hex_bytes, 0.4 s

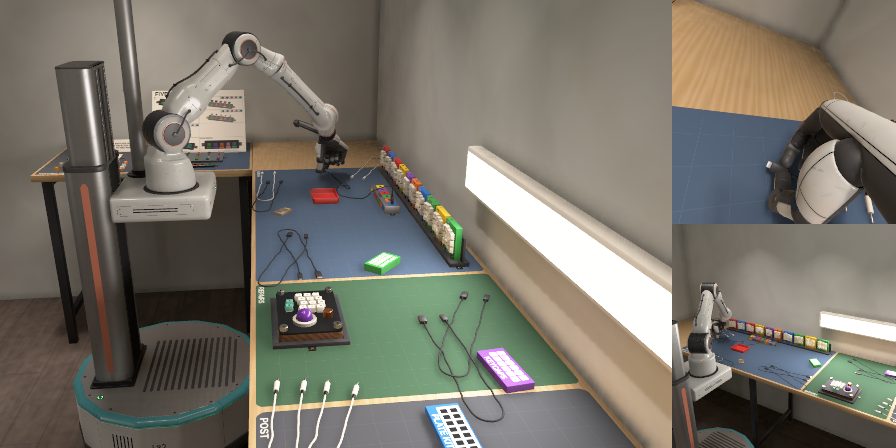R -51 644 2320, -16 98 7, 37 0 93, 0, tips 24 51 155, 26 78 157, 9 62 99, -14 58 87, -31 57 79. Base. Camera 659, 0 35 94, 100 -1 0

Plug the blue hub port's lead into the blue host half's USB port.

80C7FF7D2800800800FF78068237F08017DF7F08018047BE7F780C7C37FF8157D5800800800
